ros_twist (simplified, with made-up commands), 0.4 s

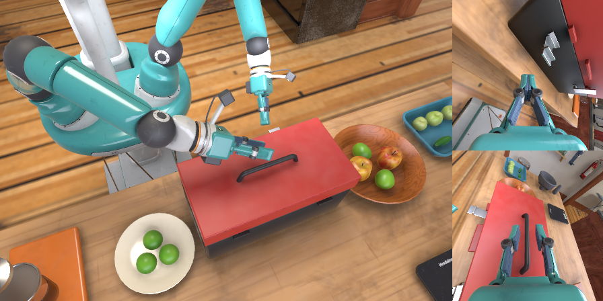R 565 285 1123, 25 87 -44, 87 0 50, 30. L 371 410 950, 79 -21 -57, 35 -61 71, 0. Camera 877 75 1669, -52 21 -83, 37 93 0

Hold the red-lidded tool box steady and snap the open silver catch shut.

right_twist: {linear: {x: 0.030, y: 0.012, z: -0.056}, angular: {x: 0.00, y: 0.00, z: 0.00}}
right_gripper: {position: 0.030}
left_twist: {linear: {x: 0.038, y: -0.005, z: 0.000}, angular: {x: 0.00, y: 0.00, z: 0.00}}
left_gripper: {position: 0.000}
